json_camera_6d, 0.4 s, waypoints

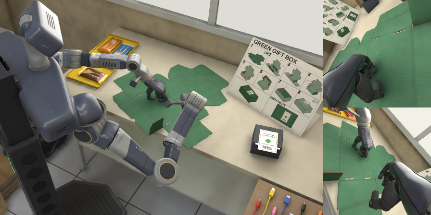R 100 18 1627, -2 62 79, -8 -79 61, 20, tips 17 23 107, 17 71 107, 6 43 74, -10 40 66, -22 39 59. L -23 -29 1825, 0 71 71, -96 -19 18, 11, tips 16 -28 102, 18 -64 103, 6 -43 73, -10 -41 65, -21 -40 58. Base. Camera 1263, 2 -71 -71
{"right": {"position": [0.100, 0.018, 1.627], "rotation": [-0.997, 0.049, -0.062, -0.077, -0.787, 0.612], "gripper": 0.020, "thumb": [0.017, 0.023, 0.107], "index": [0.017, 0.071, 0.107], "middle": [0.006, 0.043, 0.074], "ring": [-0.010, 0.040, 0.066], "little": [-0.022, 0.039, 0.059]}, "left": {"position": [-0.023, -0.029, 1.825], "rotation": [-0.264, 0.682, -0.682, -0.965, -0.188, 0.185], "gripper": 0.011, "thumb": [0.016, -0.028, 0.102], "index": [0.018, -0.064, 0.103], "middle": [0.006, -0.043, 0.073], "ring": [-0.010, -0.041, 0.065], "little": [-0.021, -0.040, 0.058]}, "base": [0.000, 0.000, 0.000]}

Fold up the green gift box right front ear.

{"right": {"position": [0.031, 0.060, 1.607], "rotation": [-0.996, 0.046, -0.071, -0.080, -0.784, 0.615], "gripper": 0.020, "thumb": [0.017, 0.023, 0.106], "index": [0.016, 0.071, 0.107], "middle": [0.006, 0.043, 0.074], "ring": [-0.010, 0.040, 0.066], "little": [-0.022, 0.039, 0.060]}, "left": {"position": [-0.026, -0.019, 1.836], "rotation": [-0.263, 0.678, -0.687, -0.965, -0.197, 0.175], "gripper": 0.019, "thumb": [0.017, -0.023, 0.106], "index": [0.017, -0.070, 0.107], "middle": [0.006, -0.043, 0.073], "ring": [-0.010, -0.041, 0.065], "little": [-0.021, -0.040, 0.058]}, "base": [0.000, 0.000, 0.000]}
